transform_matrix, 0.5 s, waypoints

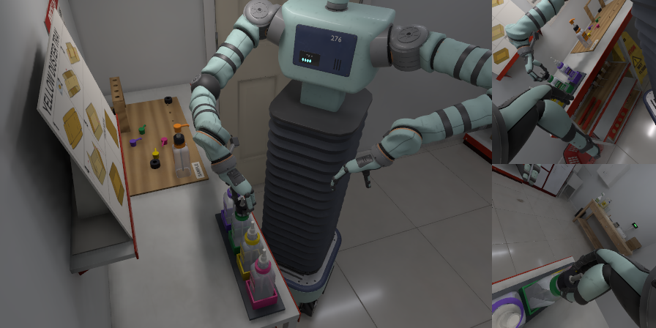R 547 -24 178, 0 -1 -100, 32 95 -1, 27, tips 12 21 104, 18 61 105, 3 60 104. L 338 211 182, 0 0 -100, -50 87 0, 81, tips 13 10 103, 18 -89 104, 3 -90 105. Base. Camera 1122 280 879, -68 -35 -65, -47 89 1
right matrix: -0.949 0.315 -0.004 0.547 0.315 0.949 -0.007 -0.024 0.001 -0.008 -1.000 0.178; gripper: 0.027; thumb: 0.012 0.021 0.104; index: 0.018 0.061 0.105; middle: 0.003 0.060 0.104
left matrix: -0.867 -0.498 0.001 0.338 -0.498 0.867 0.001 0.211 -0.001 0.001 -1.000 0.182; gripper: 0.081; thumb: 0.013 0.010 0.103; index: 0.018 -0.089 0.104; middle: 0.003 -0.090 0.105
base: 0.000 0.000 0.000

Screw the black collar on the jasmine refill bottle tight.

right matrix: -0.274 0.962 -0.002 0.547 0.962 0.274 -0.003 -0.025 -0.003 -0.003 -1.000 0.177; gripper: 0.013; thumb: 0.014 0.026 0.103; index: 0.018 0.056 0.104; middle: 0.003 0.059 0.104
left matrix: -0.867 -0.499 0.002 0.337 -0.499 0.867 0.003 0.211 -0.003 0.002 -1.000 0.182
